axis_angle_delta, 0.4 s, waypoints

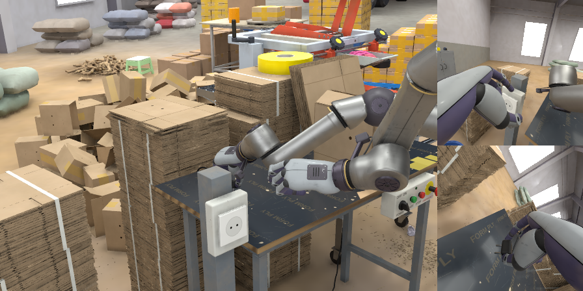R 789 -235 93, 7 -44 -90, 96 -23 19, 7, tips 13 29 136, 24 73 138, 6 32 79, -11 28 70. L 552 26 229, 53 -54 -66, -84 -44 -31, 30, tips 17 -15 137, 26 -87 138, 5 -36 99, -11 -30 88. Camera 305 1003 696, 36 -87 -34, -93 -37 -4

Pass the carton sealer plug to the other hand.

right position: -2.1 1.7 0.9; rotation: 0.67 -0.15 -0.73 17.1; gripper: 0.0; thumb: 1.0 3.3 -1.2; index: -0.3 -3.3 -1.4; middle: 0.0 0.0 0.0; ring: 0.0 -0.1 0.0
left position: 0.5 -0.6 -1.0; rotation: -0.28 -0.18 0.94 2.1; gripper: 3.0; thumb: 0.0 0.0 0.0; index: 0.0 0.0 0.0; middle: 0.0 0.0 0.0; ring: 0.0 0.0 0.0
